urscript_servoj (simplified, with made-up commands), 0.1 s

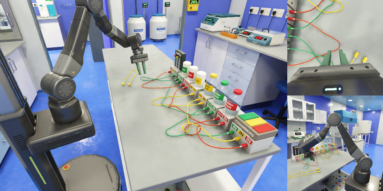R joints -30 45 80 -25 72 133, 567 123 85, 0 -47 -88, -100 2 -1, 26. Torso joints 469. Base. Camera 125 -812 547, 37 77 -53, 90 -44 -2
servoj([-0.5283, 0.7880, 1.3952, -0.4416, 1.2545, 2.3202])
rq_move(195)
set_torso([0.469])
set_base([0.000, 0.000, 0.0000])

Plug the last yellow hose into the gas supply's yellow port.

servoj([-0.5543, 0.7745, 1.4052, -0.3113, 1.3646, 2.5929])
set_base([0.000, 0.000, -0.0002])
